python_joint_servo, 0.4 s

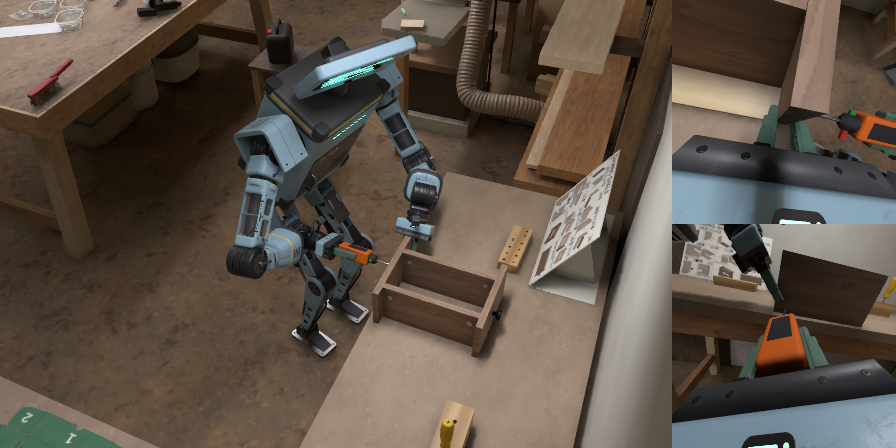R joints 55 51 -113 124 -82 -90 -94, 317 -177 788, 98 20 3, 17 -90 41, 42. L joints 64 1 -49 94 42 -80 162, 478 -123 818, 14 -60 -79, -97 -23 0, 18. Torso joints 397. Base. Camera 1288 -1330 2312, -49 54 -68, 77 64 -5
right.servo_j([0.952, 0.883, -1.964, 2.172, -1.435, -1.570, -1.635])
right.gripper.move(0.042)
left.servo_j([1.110, 0.012, -0.852, 1.640, 0.737, -1.393, 2.822])
left.gripper.move(0.018)
torso.move(0.397)
base.move(0.000, 0.000, 0.000)

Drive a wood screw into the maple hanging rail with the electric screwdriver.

right.servo_j([0.969, 0.879, -1.947, 2.170, -1.409, -1.553, -1.635])
right.gripper.move(0.032)
left.servo_j([1.109, 0.013, -0.859, 1.650, 0.738, -1.398, 2.821])
left.gripper.move(0.000)
